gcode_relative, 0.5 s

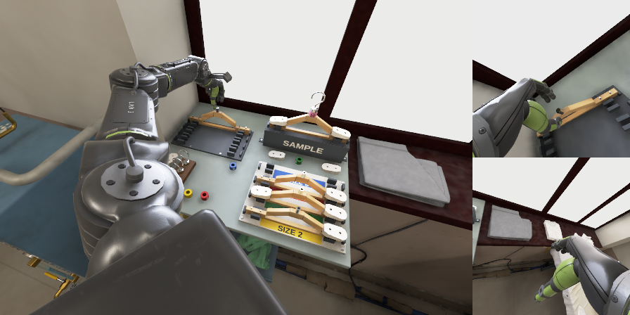R 579 -113 399, 0 0 -100, 100 0 0, 96, tips 15 -12 123, 21 106 124, 4 106 125, -13 107 122, -28 104 102. L 457 741 133, 0 0 -100, -82 -58 0, 41, tips 15 -20 124, 24 -75 125, 7 -75 125, -10 -40 66, -22 -39 59. Base. Head 54 48. Camera 70 67 639, 39 54 -74, 81 -59 0

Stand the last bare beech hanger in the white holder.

T2 G91 G1 X-0.1 Y-0.2 Z-22.9 A0.0 B0.0 C0.0 S30.5
T2 M100 (thumb) -0.2 -4.4 0.0
T2 M100 (index) 0.0 4.9 0.0
T2 M100 (middle) 0.0 5.3 0.0
